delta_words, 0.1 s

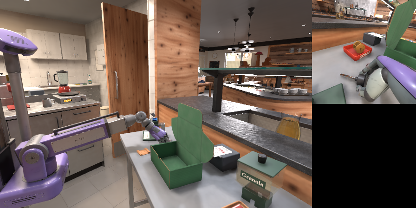R 56 460 966, 34 87 35, 72 0 -69, 27, tips 15 24 122, 24 66 123, 6 65 123, -9 30 75, -17 31 66. Base. Camera 482, 0 21 98, 100 1 0

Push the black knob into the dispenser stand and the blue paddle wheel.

R right 0 close 15t502524492i498485496m500488495r500499497l501499496 B500500500
